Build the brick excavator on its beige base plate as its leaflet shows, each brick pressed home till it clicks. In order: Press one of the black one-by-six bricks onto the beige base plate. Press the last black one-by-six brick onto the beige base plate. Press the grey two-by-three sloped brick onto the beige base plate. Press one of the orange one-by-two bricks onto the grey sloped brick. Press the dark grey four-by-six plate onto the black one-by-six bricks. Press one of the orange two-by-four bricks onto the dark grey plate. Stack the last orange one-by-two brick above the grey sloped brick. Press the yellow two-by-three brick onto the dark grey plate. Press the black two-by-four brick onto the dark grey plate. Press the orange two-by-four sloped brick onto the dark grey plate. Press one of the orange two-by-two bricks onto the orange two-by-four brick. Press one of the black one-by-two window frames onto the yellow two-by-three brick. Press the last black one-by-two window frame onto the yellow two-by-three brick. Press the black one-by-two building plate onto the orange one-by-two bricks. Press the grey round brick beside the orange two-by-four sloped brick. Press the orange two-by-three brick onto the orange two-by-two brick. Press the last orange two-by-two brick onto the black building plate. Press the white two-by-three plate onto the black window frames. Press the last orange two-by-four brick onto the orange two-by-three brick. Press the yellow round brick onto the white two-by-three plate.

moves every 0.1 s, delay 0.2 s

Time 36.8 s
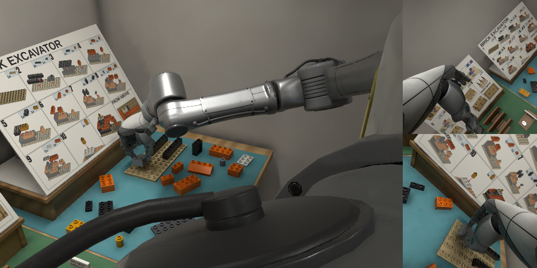C530 R459635452508599514409502540014t515529634i518570635m507548567r489547560e567577431 L415553350500600500577500437104t509510633i525388635m506387635r489387631e414552262

R501501500501500501500t505535486
Rt505535486
R501500499t505535486
Rt505535486
Rt505535486
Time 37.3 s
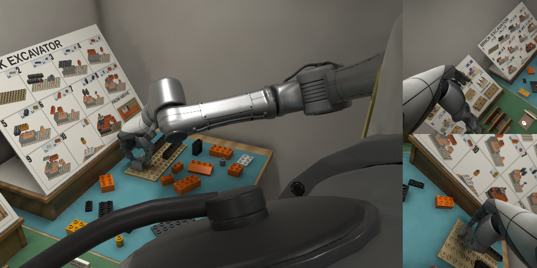C530 R459637452507599515409501540014t515529634i518570635m507548567r489547560e567578430 L415553350500600500577500437104t509510633i525388635m506387635r489387631e414552262

Rt505535486
Rt505535486
Rt505535486
R501499500500501500500t505535486
R501501500500502501500t505535486
R501502500500502501500t505535486
R501502499t505535486
R500501499t505535486
R499500499t505535486
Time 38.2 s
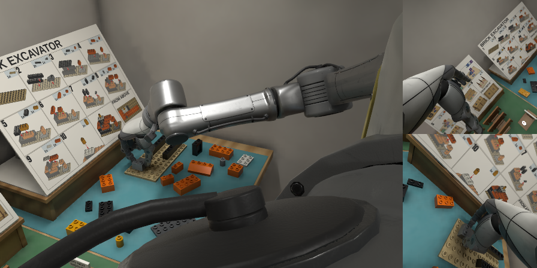C530 R459638452507599515409500543014t515529634i518570635m507548567r489547560e567579429 L415553350500600500577500437104t509510633i525388635m506387635r489387631e414552262

R499500500t505535486
R502500500t505535486
Rt505536486
R503500499t505535486
R502500498t505535486
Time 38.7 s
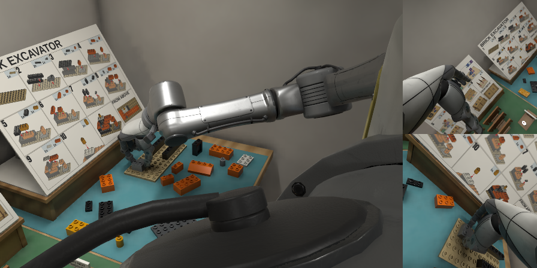C530 R459638452507599515409500542014t515529634i518570635m507548567r489547560e567579429 L415553350500600500577500437104t509510633i525388635m506387635r489387631e414552262

R500501499t505535486
R499503500t505535486
R500505500t505536486
R501509500t505536486i505466485
R502513501t505536486
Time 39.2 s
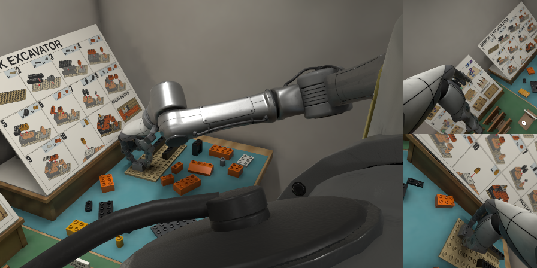C530 R459639452507599515409500543014t515529634i518570635m507548567r489547560e567580429 L416553349500600500577500437104t509510633i525388635m506387635r489387631e414552262

R502514502t505536486
Rt504536486
Rt504536486
Rt504536486
R502513501t504536486
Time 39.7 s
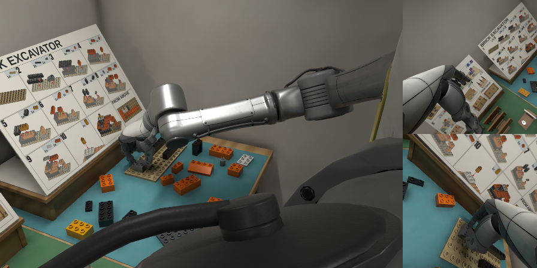C530 R459640452506599515409499542014t515529634i517570635m507548567r489547560e566580429 L416553349500600500577500437104t509510633i525388635m506387635r489387631e415552262

R502511501t502523493i503479493
R502507500t500504499i500496499
R502504500t500499500i500501500
R502500500
R502496499i500501500
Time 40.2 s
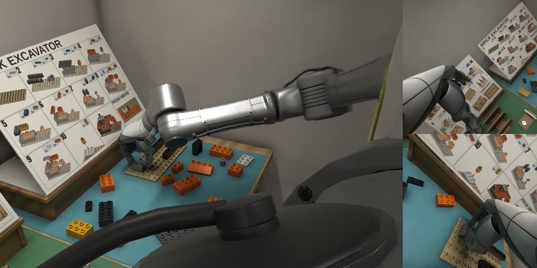C530 R459640452507599515409500542016t515526634i517570635m507548567r489547560e566580429 L415554350500600500577500437104t509510633i525388635m506387635r489387631e414552262

R502490499t500501500i500501500
R502484499500499501500t499497500i500504500e501490506
R502482499499496501500t499493500i500509501m500499505r500498504
R505485497499492501500t499490500i500513501m500498508r500499505
R509488494498488501500t499493500i500509500m500498508r500499506
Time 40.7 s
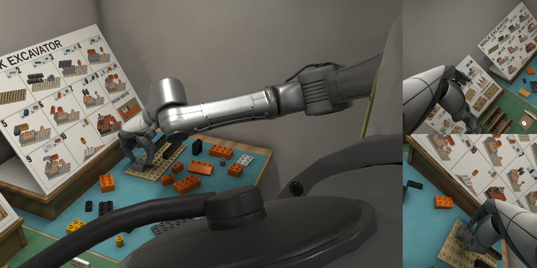C530 R459635452506599514408499540022t514523634i517576635m507548568r489546561e568577431 L415553350500600500577500437104t509510633i525388635m506387635r489387631e414552262

R512491492497484500500m500500507r500499506
R514493491497483500500m500501505r500499505
R515495490497483501500t500501500i499500500r500498504
R516496489496483500500t500501500r500499502
R516497489496483500500m500500501
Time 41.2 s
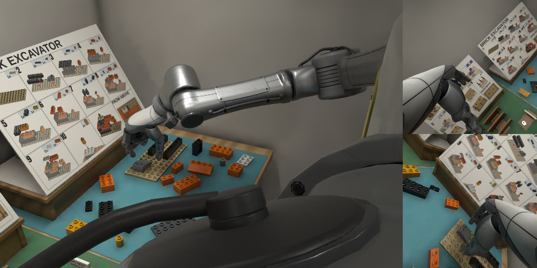C530 R465630448501599512401499514033t513516634i517585635m507547579r489544570e577569436 L415553350500600500577500437104t509510633i525388635m506387635r489387631e414552262

R516498489496483500500
R516498489496483500500
R515498489497483499500
R515500489497483499500
R514501490496483499500
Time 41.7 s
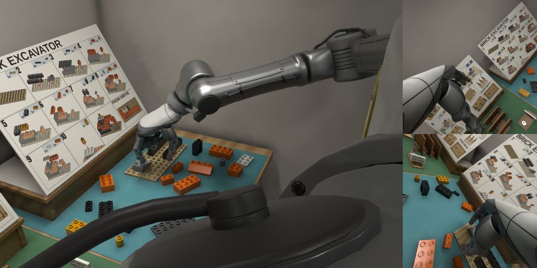C530 R473630442499600506402500482032t513517634i516584635m507547580r489543571e584560440 L416553350500600500577500437104t509510633i525388635m506387635r489387631e414552262

R512502491496484498500
R509502493497486498500
R506503495498489499500
R503505496499493499500
R502506498499496499500
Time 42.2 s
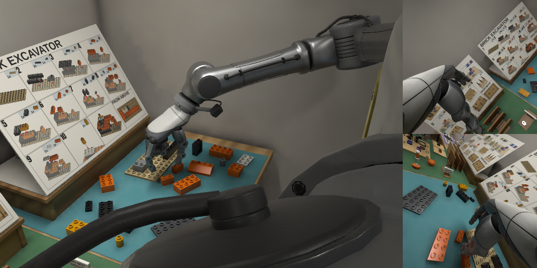C530 R479632438499600501410500456032t513517634i516584635m507547580r489543571e584556441 L415553350500600500577500437104t509510633i525388635m506387635r489387631e414552262

R501504499
R501502499
hold
R500500500
hold
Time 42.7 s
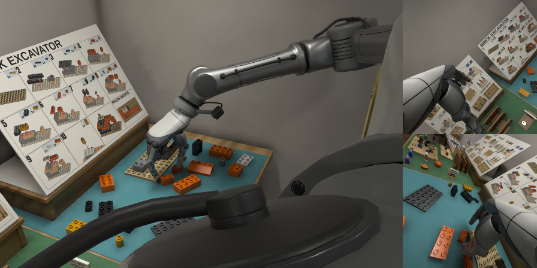C530 R479634437500600500411500454032t513517634i516584635m507547580r489543571e583557441 L416553350500600500577500437104t509510633i525388635m506387635r489387631e414552262

R500499499
R500501499t500502500i500497500
R499507500t500504500i500495500
R499511500e493505498
R499511499t500503500i500495500
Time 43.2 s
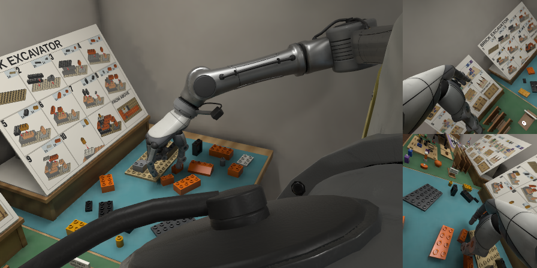C530 R478635438500600500411500454030t513519634i516582635m507547580r489543571e582558441 L416553350500600500577500437104t509510633i525388635m506387635r489387631e414552262

R500509499t500503500i500495500
R501507499t500503500
R501504499t500504500i500495500
Rt501504500i500495500
Rt501504500
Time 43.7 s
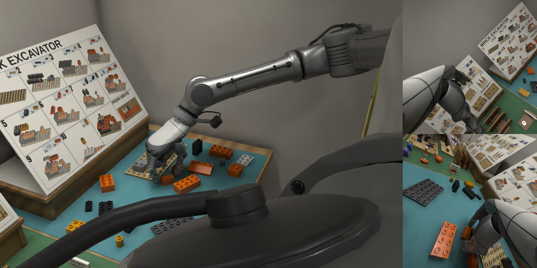C530 R478640438500600500411500454022t514523634i516576635m507547580r489543571e581560440 L416553350500600500577500437104t509510633i525388635m506387635r489387631e414552262

Rt501504500i500495500
Rt500504500i500495500
Rt500503499i500496499
Rt502518495i503483494m500500498r500500498
Rt503531489i505470487m500500496r500500497
Rt504537485i506466484r500500497
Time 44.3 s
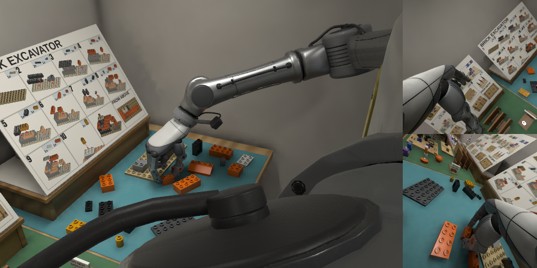C530 R478640438500600500411500454015t515527634i516570635m507547580r489543571e581560440 L415553350500600500577500437104t509510633i525388635m506387635r489387631e414552262

R500496499t504536486m500500497r500500497
R500490499500501500500t504535486i498467484m500500497r500500497
R499485500500503500500t504535486m500500497r500500497
R497483501500507500500t505535486m500500497r500500497
R494483503500511500500t505536486m500500497r500501497
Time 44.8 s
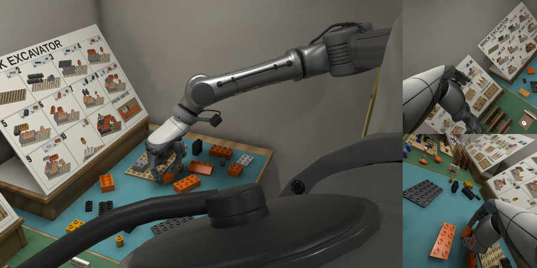C530 R478637438500600500410500455014t515528634i516569635m507547574r489543565e582558440 L415553350500600500577500437104t509510633i525388635m506387635r489387631e414552262

R490484505500515500500t505536486m500500497r500501497
R487486508500518501500t505538485i507466485m500500497
R484489508500518501500t505537485m500500497r500501498
R483491509500518500500t505537485m500501498
R483493509500519500500t505537485i507464484m500501498r500502499
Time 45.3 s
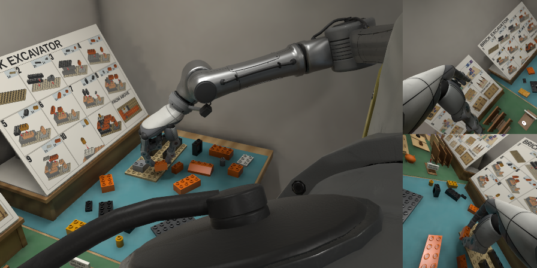C530 R472630442500600499402500482013t515529634i516569635m507547569r489545561e581557441 L416553350500600500577500437104t509510633i525388635m506387635r489387631e414552262

R483496510501519500500t505537485m500501499
R483498509501518501500t505537485
R484499509501518501500t505537485i507463483
R485501509500519500500t505537485e483514493
R486502507500518500500t505537485e483513493
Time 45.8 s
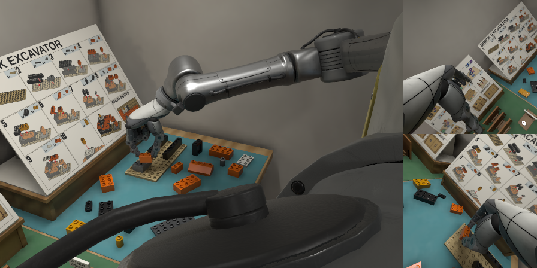C530 R463628448500600499401500516014t515529634i516570635m507548568r489547560e575564438 L415553350500600500577500437104t509510633i525388635m506387635r489387631e414551262

R490503505501515500500t505537485
R495505502501511500500t505537485
R499508500t505537485
R501508499t505537485
R501505499t505537485
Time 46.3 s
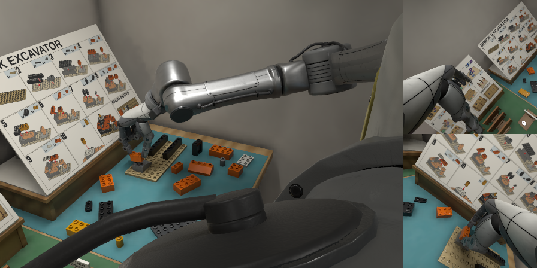C530 R458630450500600499408500539014t515529634i517570635m507549568r489547560e570569435 L415553350500600500577500437104t509510633i525388635m506387635r489387631e414552262

Rt505537485
Rt505537485
Rt505537485
Rt505537485
Rt505537485
Rt505537485
Rt505537485
Rt505537485
R501499499500501501500t505537485
R503500500501503503500t505537485
R504500500501505504500t505537485
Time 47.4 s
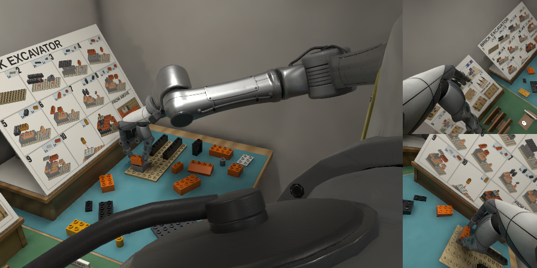C530 R458632450500600499408500538014t515529634i517570635m507549568r489547560e570570435 L415553350500600500577500437104t509510633i525388635m506387635r489387631e414552262

R503499500500503503500t505537485
R501498499t505537485
R501499499t505537485
R500500499t505537485
R499500500t505537485
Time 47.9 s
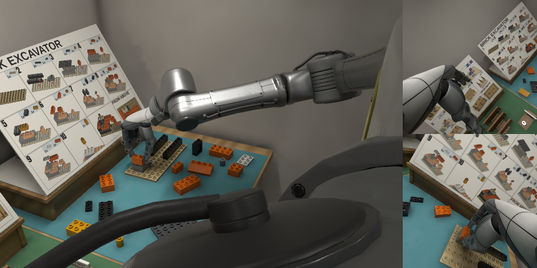C530 R459632450495600499410496543014t515529634i517570635m507549568r489547560e573573434 L416553350500600500577500437104t509510633i525388635m506387635r489387631e414552262

R499500500t505537485
R502500500t505537485
R503499499t505537485
R503499498t505537485
R501500497t505537485
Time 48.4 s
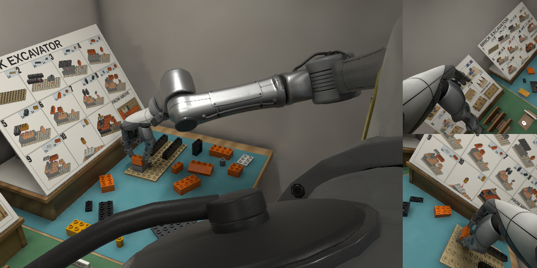C530 R459633451495600500410496543014t515529634i517570635m507549568r489547560e573573434 L415553350500600500577500437104t509510633i525388635m506387635r489387631e414552262

R499501499t505537485
R499502500t505537485
R500503500t505537485
R500505499t505537485
R500507499t505537485
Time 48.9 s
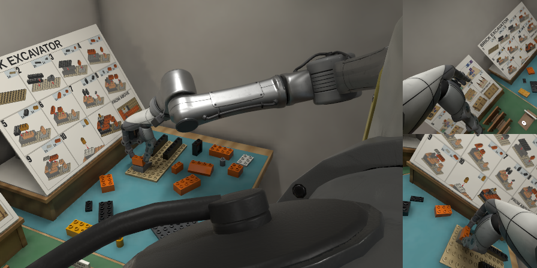C530 R459633450495600500410496543014t515529634i517570635m507549568r489547560e572573434 L416553350500600500577500437104t509510633i525388635m506387635r489387631e414552262

R501507499t505537485
Rt505538485
Rt505537485
Rt505537485
Rt505538485
Rt503525492i504475491
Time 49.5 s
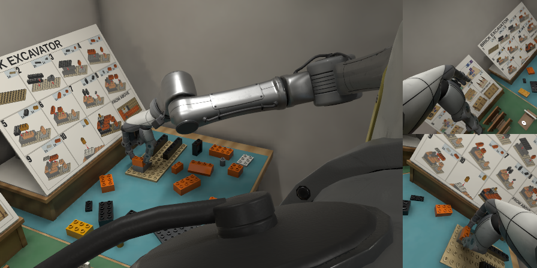C530 R459634450495600500410496542014t515529634i517569635m507549568r489547560e572574433 L416553349500600500577500437104t509510633i525388635m506387635r489387631e414552262

R501503500t501506499i501494499
R501501499t500499500i500501500
R501500499
R501496499i500501500
R501487499t500500499
R501478499t500497500i500503500
R501472499t499494500i500507500m500499505r500498504
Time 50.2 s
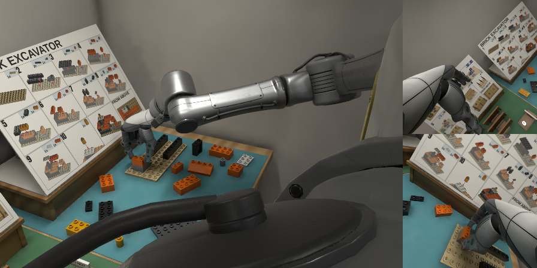C530 R459632450495600499410496543018t515526634i517572636m507549568r489547560e573573434 L415553350500600500577500437104t509510633i525388635m506387635r489387631e414552262

R500472499i499508499m500499506r500499506e498484507
R500483500t499498500m500500506r500499506e497489504
Ri500502500m500500507r500499506e497496501
Rr500498505
Rm500499505
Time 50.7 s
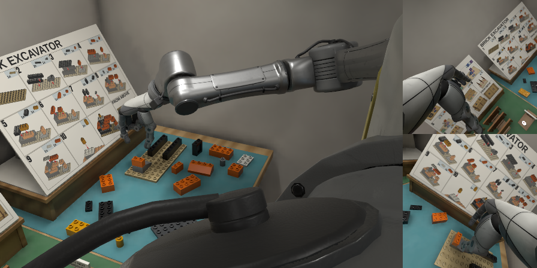C530 R459622450495600500410496543027t514521634i516580635m507548575r489545567e573567437 L415553350500600500577500437104t509510633i525388635m506387635r489387631e414552262

hold
Rt499496501i499506501
Rt497485502i499517502
R501499499t496476501i500526500
Rt496476498i500524497
Rt498483497i501515497r500500501
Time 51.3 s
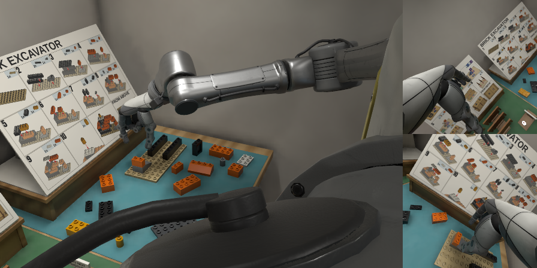C530 R459622450495600500410496543042t512512636i516592637m507547580r489543571e573567437 L415553350500600500577500437104t509510633i525388635m506387635r489387631e414552262

hold
hold
hold
R503496496500503500500t501505501i500497501
R506492490499505501500t501508501i499494501
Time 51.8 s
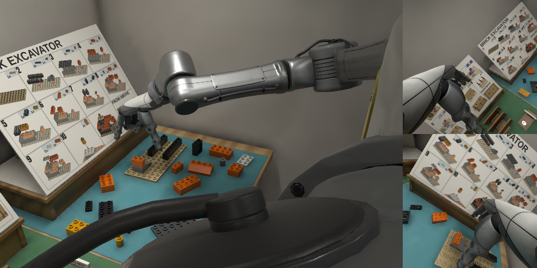C530 R459622450495600500410496543073t509490633i517613634m507547580r489543572e573567437 L415553350500600500577500437104t509510633i525388635m506387635r489387631e414552262

R511492479499508501500t502511501i500491501
R517495469498510500500t502511500i500490500
R522499460498511500500t502510499i500490500
R524501454498512500500t502509496i500490498
R525503452498513500500t502509493i500490495e508520490
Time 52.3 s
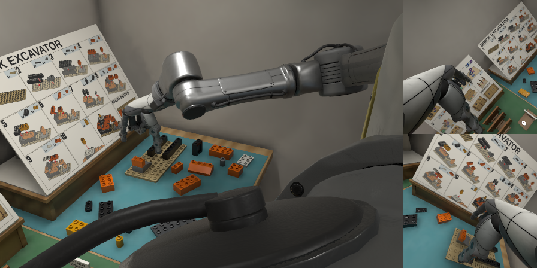C530 R464619440494600498416496554054t511504634i516601635m507547580r489543572e579572435 L415553350500600500577500437104t509510633i525388635m506387635r489387631e414552262

R526504452498512500500i500490492e506521488
R526507452497512500500t501504495i500496495e504524485
R525510452497512500500t501503496i500496495e502528482
R524514452498512500500t500503500i500498500r500500499e500531479
R523518455498512500500t500511500i501489499m500500497r500500497e500532476
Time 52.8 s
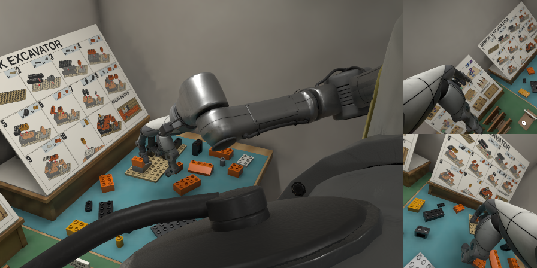C530 R477622415492600496431497572035t514515626i516587628m507547580r489543572e583585427 L415553350500600500577500437104t509510633i525388635m506387635r489387631e414552262

R519522464498511500500t500500499i500499498m499500500r499500500e501529476
R514525474499509500500t499502500i500497498m499500500r500501500e502523479
R508523486499505500500t500508499i501492497m500500498r500501498
R504517494499503500500t500498500i500502500m500500501r500500501
R502510498t499496498i499506500
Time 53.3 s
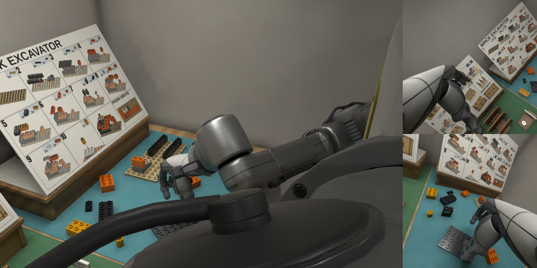C530 R487634397489599495446499584025t515521625i517578625m506547579r489544570e585598416 L415553350500600500577500437104t509510633i525388635m506387635r489387631e414552262

R501506499
R500502499
hold
hold
hold
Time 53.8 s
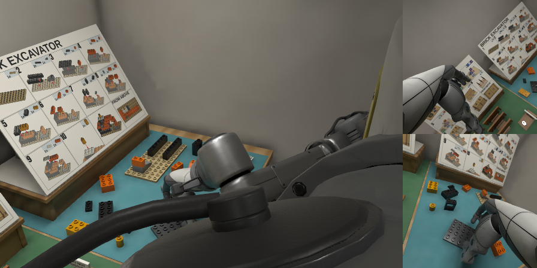C530 R487637396489599494448499585031t514518624i516584625m506547580r489543572e586600415 L415553350500600500577500437104t509510633i525388635m506387635r489387631e414552262

R501505499
R501511499500499500500
R501512499
R501510499
R501508500
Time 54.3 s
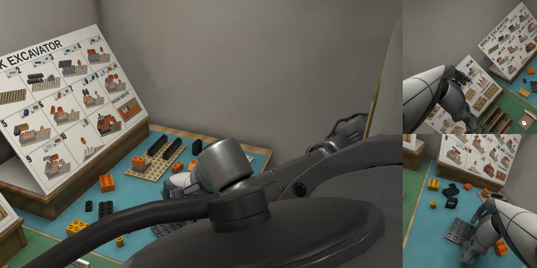C530 R487641396489599494447499585032t514518624i516584625m506547580r489543572e587601414 L415553350500600500577500437104t509510633i525388635m506387635r489387631e414552262

R501505500
R501502499
hold
hold
Rt501504499i501496499
Rt501506499i501495499
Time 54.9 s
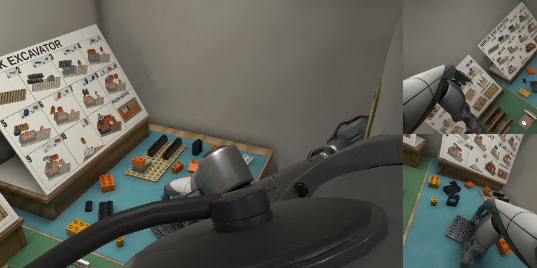C530 R487643396489599494447499585031t514517623i516583624m506547580r489543572e587601413 L415553350500600500577500437104t509510633i525388635m506387635r489387631e414552262

Rt500501499i501495499
Rt500505499m500500499r500500499
Rt501511498i501490498m500500497r500500497
Rt501516498i502486497m500500496
Rt501516498r500500497
Rt501516497m500500497r500500497
Rt501516497m501500497r500500497
Rt501515497i501486496m501500497r500500497
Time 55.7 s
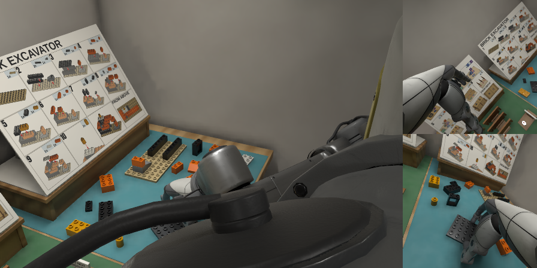C530 R487643396489599494447499585030t514518623i517582624m506547576r489543568e587601413 L415553350500600500577500437104t509510633i525388635m506387635r489387631e414552262

Rt501516497m500500497r500501497
Rt501516497m500500497r500501497
Rt501516497m500500497r500501497
R501497500t502516497m500500497r500501497
R501490500t502516497m500501498
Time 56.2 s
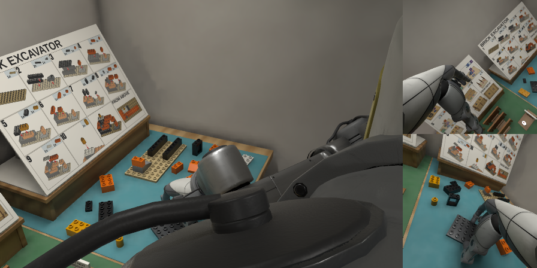C530 R487643396489599494447499584030t514518623i517582624m507547571r489544563e587601413 L415553350500600500577500437104t509510633i525388635m506387635r489387631e414552262

R500482505501498500500t501516496m500501498r500501499e497490511
R498478514501495500500t501516496m500501499r500501499
R496477526500493500500t501516496m500501499
R494478540499491500500t501516497
R492481549499490500500t501515497
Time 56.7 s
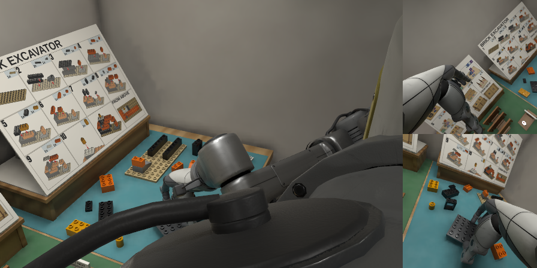C530 R486636400490599494443499582031t514518623i516583624m507548568r489546560e588595419 L415553350500600500577500437104t509510633i525388635m506387635r489387631e414552262

R492486552500490501500t501515497e511464526
R492489553500490501500t501516497
R492491553500490501500t501516497
R491493553500490501500t501516497
R491495554500491501500t501515496
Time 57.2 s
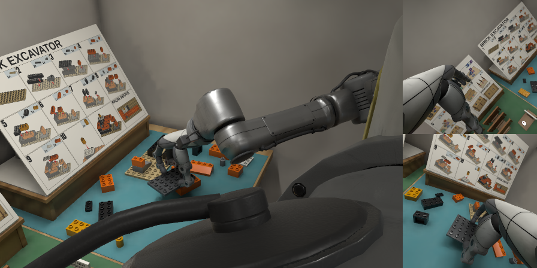C530 R482629426491599492428500570031t514518624i516583624m507549568r489546560e593577432 L415553350500600500577500437104t509510633i525388635m506387635r489387631e414552262

R492497554500491501500t501515496
R492499554500491501500t501515496
R492501554500490501500t501515497e484478510
R491504553501490501500t501515497e478479509
R492506548501490501500t501515497e476485506
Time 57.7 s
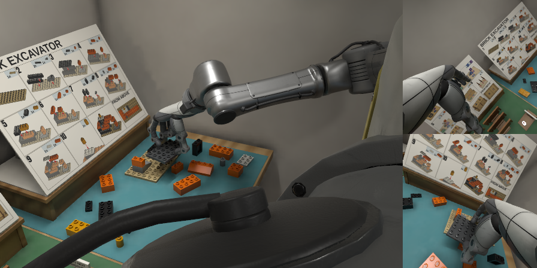C530 R477628455493599489417500556031t514518623i516583624m507549568r489546560e590564438 L416553350500600500577500437104t509510633i525388635m506387635r489387631e414552262

R494509537501490501500t501515497
R496511523501493501500t501515497
R499511510501497500500t501515497
R501509502t501516497
Rt501516497
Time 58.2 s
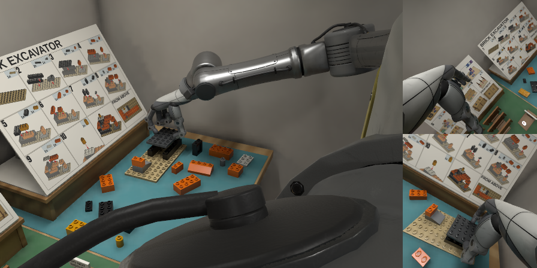C530 R474633475494599488409499542031t514518623i516583624m507549568r489546560e580560440 L415553350500600500577500437104t509510633i525388635m506387635r489387631e414552262

Rt501516497
Rt501516496
Rt501515496
Rt501515496
Rt501515497
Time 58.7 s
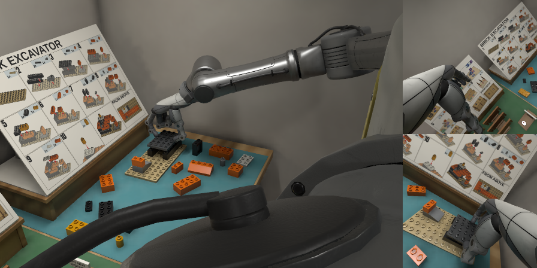C530 R474635476494599489409499542031t514518623i516583624m507549568r489546560e580561440 L416553350500600500577500437104t509510633i525388635m506387635r489387631e414552262

Rt501515497
Rt501515497
Rt501515497
R500499498t501515497
R500500496502498501500t501516497
R500500496t501516497
R501501497501499500500t501516497
R501502498t501516496
R501502499t501515496
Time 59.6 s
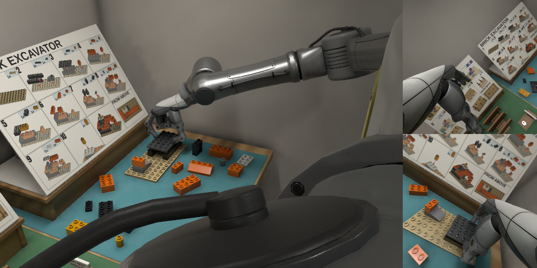C530 R474635475494599491408498540031t514518624i516583624m507549568r489546560e581561439 L416553350500600500577500437104t509510633i525388635m506387635r489387631e414552262

R500501499t501515496
R499500499t501516497
Rt501516497
R501500500t501516497
R502500500t501516497
